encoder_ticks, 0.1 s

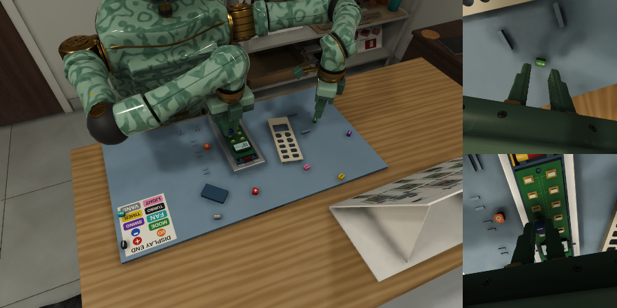R joints 114 2 -75 95 -134 132 49, 475 58 873, 0 1 -100, 6 100 1, 15. L joints 135 69 -100 115 -118 119 -123, 501 334 861, 0 0 -100, -77 64 0, 26. Torso joints 109. Base. Camera 989 -180 1468, -57 27 -78, 42 91 0
3351,2066,1197,3125,518,3551,2606,15,3579,2828,905,3362,703,3398,647,26,109,0,0,2048

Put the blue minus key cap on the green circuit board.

3343,2068,1194,3130,514,3547,2610,9,3556,2835,904,3373,699,3372,664,26,109,0,0,2048
